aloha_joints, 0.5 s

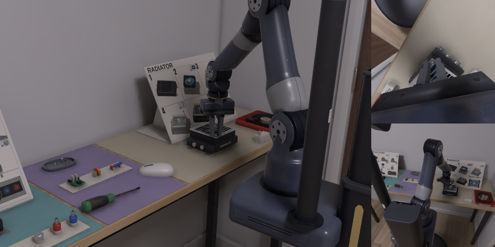R joints 23 30 103 0 47 -165, 413 -149 78, 0 0 -100, 61 79 0, 16. Torso joints 491. Base. Camera -452 1210 692, 56 -76 -34, -80 -60 3
[0.399, 0.531, 1.794, -0.002, 0.815, -2.878, 0.15, 0.491, 0.000, 0.000, 0.000]

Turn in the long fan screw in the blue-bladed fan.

[0.400, 0.533, 1.792, -0.002, 0.819, -2.898, 0.02, 0.491, 0.000, 0.000, 0.000]
